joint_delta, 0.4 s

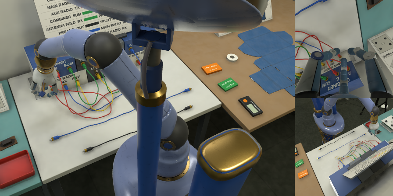R joints -49 30 -25 95 21 41 -21, 536 286 154, 25 16 -96, 77 56 30, 25, tips 0 -20 147, 18 10 147, -18 10 146. Torso joints 505. Base. Camera -390 350 1024, 59 -34 -73, -49 -87 2

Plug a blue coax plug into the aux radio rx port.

R528507564508487536369501t500500500i501500500m500500500 B500500500
